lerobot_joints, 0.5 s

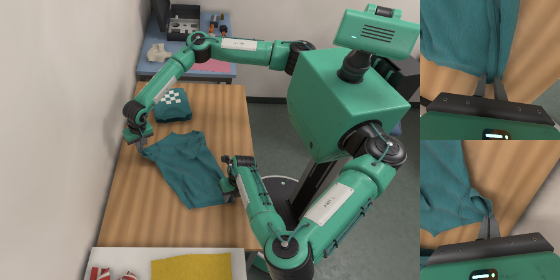R joints 90 26 -109 67 -85 70 -70, 739 -200 57, 6 0 -100, 94 35 5, 3. L joints 86 30 -114 124 64 -73 15, 428 92 20, 13 2 -99, -99 -8 -13, 18. Torso joints 626. Base. Camera 684 582 999, -20 -62 -76, -97 25 5
{"right_j1.pos": 89.8, "right_j2.pos": 26.2, "right_j3.pos": -109.0, "right_j4.pos": 66.8, "right_j5.pos": -84.7, "right_j6.pos": 69.8, "right_j7.pos": -70.2, "right_grip.pos": 2, "left_j1.pos": 86.1, "left_j2.pos": 30.4, "left_j3.pos": -113.6, "left_j4.pos": 124.2, "left_j5.pos": 64.1, "left_j6.pos": -73.3, "left_j7.pos": 14.6, "left_grip.pos": 16, "t1.pos": 625.5, "forward.pos": 0.0, "left.pos": 0.0, "turn_left.pos": 0.0}

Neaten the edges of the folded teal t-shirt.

{"right_j1.pos": 89.8, "right_j2.pos": 26.2, "right_j3.pos": -109.0, "right_j4.pos": 66.7, "right_j5.pos": -84.6, "right_j6.pos": 69.8, "right_j7.pos": -70.2, "right_grip.pos": 1, "left_j1.pos": 85.7, "left_j2.pos": 30.2, "left_j3.pos": -113.7, "left_j4.pos": 125.3, "left_j5.pos": 63.5, "left_j6.pos": -73.8, "left_j7.pos": 15.8, "left_grip.pos": 5, "t1.pos": 625.5, "forward.pos": 0.0, "left.pos": 0.0, "turn_left.pos": 0.0}
